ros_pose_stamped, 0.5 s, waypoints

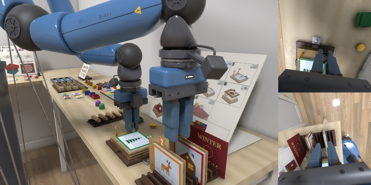R 638 -318 146, 0 0 -100, -75 -66 0, 19. L 497 -84 42, 0 0 -100, 75 66 0, 13. Base. Camera 632 -674 317, -18 95 -26, 98 18 -2
right_pose: {position: {x: 0.6376, y: -0.3183, z: 0.1461}, orientation: {x: -0.911, y: 0.413, z: -0.001, w: 0.001}}
right_gripper: {position: 0.0190}
left_pose: {position: {x: 0.4973, y: -0.0844, z: 0.0424}, orientation: {x: 0.413, y: 0.911, z: 0.002, w: 0.000}}
left_gripper: {position: 0.0135}
base: {forward: 0.0000, left: 0.0000, turn_left: 0.000}

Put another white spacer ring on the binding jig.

right_pose: {position: {x: 0.6376, y: -0.3183, z: 0.1462}, orientation: {x: -0.911, y: 0.413, z: -0.001, w: 0.001}}
left_pose: {position: {x: 0.4968, y: -0.0833, z: 0.0411}, orientation: {x: 0.415, y: 0.910, z: 0.002, w: 0.001}}
left_gripper: {position: 0.0184}
base: {forward: 0.0000, left: -0.0001, turn_left: 0.000}
